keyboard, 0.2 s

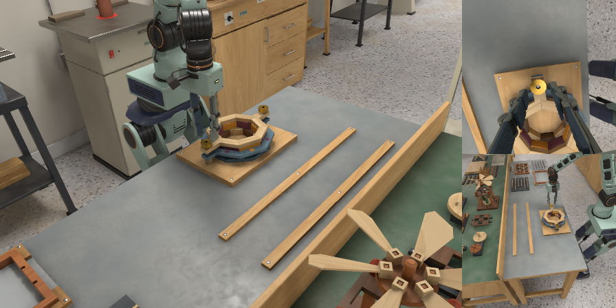R -96 539 905, -1 100 0, -81 -1 58, 42. Base. Camera 662, -3 56 83, 100 5 0

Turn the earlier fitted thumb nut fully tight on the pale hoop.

> d21 r26 w22 q8 z4
